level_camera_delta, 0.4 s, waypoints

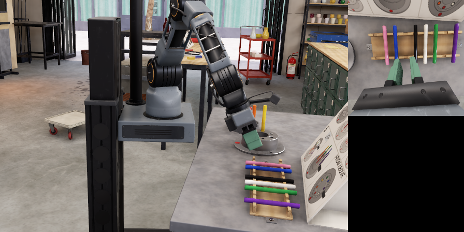R 232 366 1019, 44 89 -11, -6 -9 -99, 21. Base. Camera 1330, 1 28 96, 100 -3 0

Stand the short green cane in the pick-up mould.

R466554401506513463500 B500500500
